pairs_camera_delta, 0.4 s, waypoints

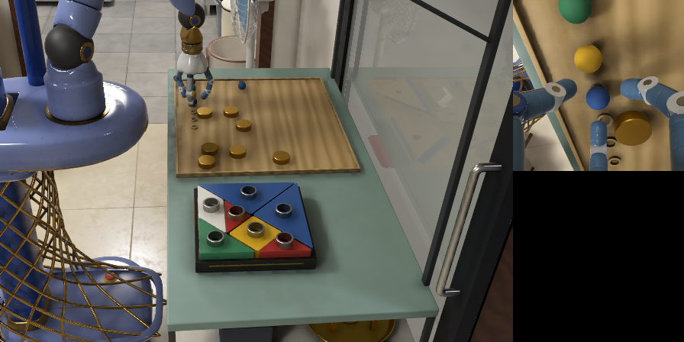R -188 -220 1885, -4 81 58, 82 36 -44, 48, tips 0 -32 146, 28 16 146, -28 16 146. Base. Camera 1796, 5 -82 -58

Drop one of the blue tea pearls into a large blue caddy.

position x=+0 y=+7 z=+4 rotation rx=-0.5 ry=-0.1 rz=+0.1 grip=-27 thumb thumb_x=+0 thumb_y=+14 thumb_z=+0 index index_x=-12 index_y=-7 index_z=+0 middle middle_x=+12 middle_y=-7 middle_z=+0
